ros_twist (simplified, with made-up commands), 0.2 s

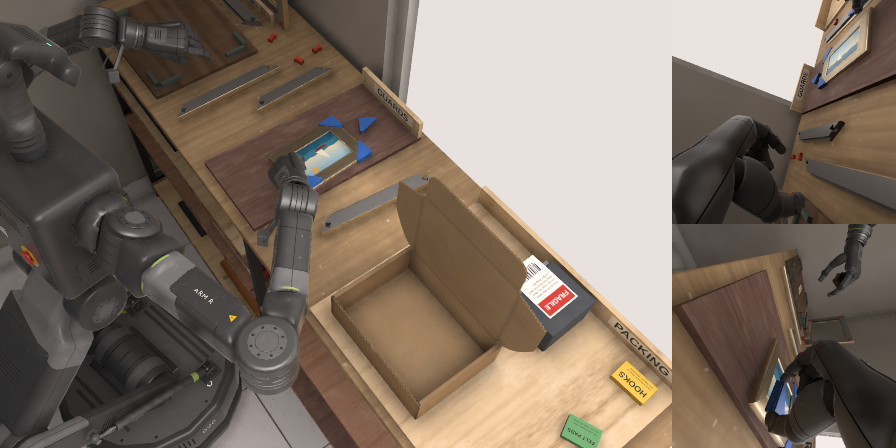R 422 -269 60, 63 3 -77, 12 98 14, 25, tips 15 19 124, 15 72 126, 6 45 66, -10 41 60, -22 41 54. L 490 116 135, 58 -3 -81, -44 83 -34, 34, tips 15 -13 124, 15 -81 125, 6 -43 75, -10 -40 66, -22 -39 59. Base. Camera -170 -875 1158, 42 36 -83, 65 -76 0

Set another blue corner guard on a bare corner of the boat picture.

right_twist: {linear: {x: -0.013, y: -0.004, z: 0.002}, angular: {x: 0.02, y: 0.00, z: -0.01}}
right_gripper: {position: 0.010}
right_thumb: {thumb_x: 0.000, thumb_y: 0.000, thumb_z: 0.000}
right_index: {index_x: 0.000, index_y: 0.000, index_z: 0.000}
right_middle: {middle_x: 0.000, middle_y: 0.000, middle_z: 0.000}
right_ring: {ring_x: 0.000, ring_y: 0.000, ring_z: 0.000}
right_little: {little_x: 0.000, little_y: 0.000, little_z: 0.000}
left_twist: {linear: {x: -0.004, y: 0.000, z: 0.002}, angular: {x: 0.00, y: 0.00, z: 0.00}}
left_gripper: {position: 0.034}
left_thumb: {thumb_x: 0.000, thumb_y: 0.000, thumb_z: 0.000}
left_index: {index_x: 0.000, index_y: 0.000, index_z: 0.000}
left_middle: {middle_x: 0.000, middle_y: 0.000, middle_z: 0.000}
left_ring: {ring_x: 0.000, ring_y: 0.000, ring_z: 0.000}
left_little: {little_x: 0.000, little_y: 0.000, little_z: 0.000}
cmd_vel: {linear: {x: 0.000, y: 0.000}, angular: {z: 0.00}}
